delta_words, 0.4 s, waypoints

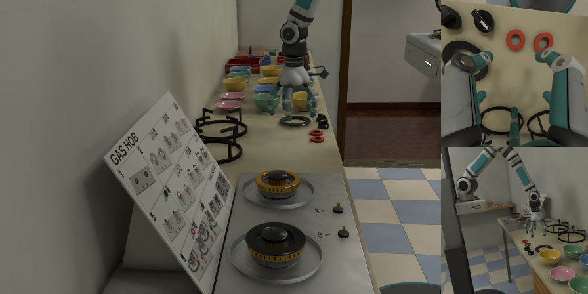R 221 437 1465, 0 100 -1, -83 0 -55, 122, tips 0 -69 147, 65 -22 147, 41 55 147, -41 55 147, -65 -22 147. Base. Camera 521, -2 35 94, 100 4 0

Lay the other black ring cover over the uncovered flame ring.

R right 24 down 21 away 120 tipaway 0 open 1t500500500i500500500m500500500r500500500l500500500 B500500500
